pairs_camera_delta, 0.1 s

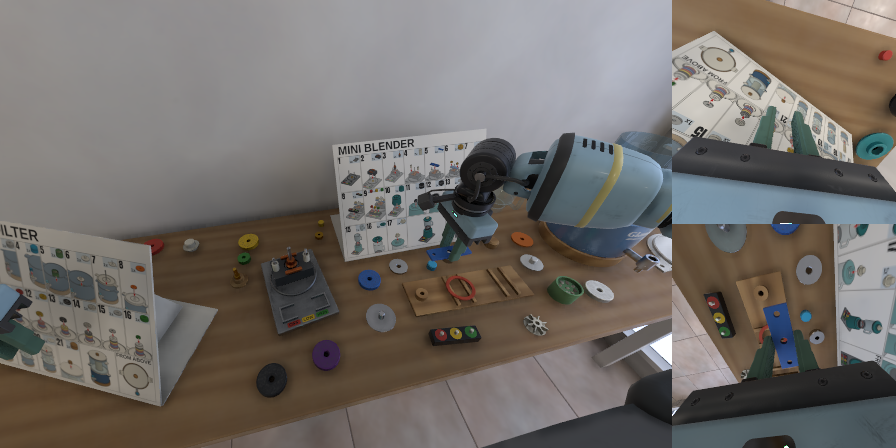R 249 55 572, 0 73 68, -21 -67 71, 27. L -481 188 400, 0 73 68, -98 15 -15, 23. Base. Head -12 43. Camera 559, 0 -73 -69

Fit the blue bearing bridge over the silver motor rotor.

R: position x=-53 y=-9 z=-7 rotation rx=-0.1 ry=-1.2 rz=-0.8 grip=-4 | L: position x=+0 y=+0 z=+0 | base forward=+0 left=+0 turn_left=+0.0
